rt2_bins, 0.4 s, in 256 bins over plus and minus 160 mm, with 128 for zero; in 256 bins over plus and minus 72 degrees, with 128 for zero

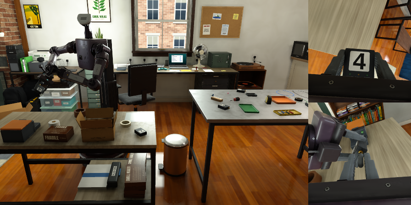R 491 -98 238, 66 68 -31, 64 -73 -24, 17. L 543 -24 200, 68 -8 -73, 67 -34 66, 54. Base. Camera 1158 1778 710, -70 -63 -34, -67 74 1

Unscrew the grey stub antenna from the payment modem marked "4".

0 128 128 128 183 191 117 216 128 128 128 128 128 128 152 128 128 128
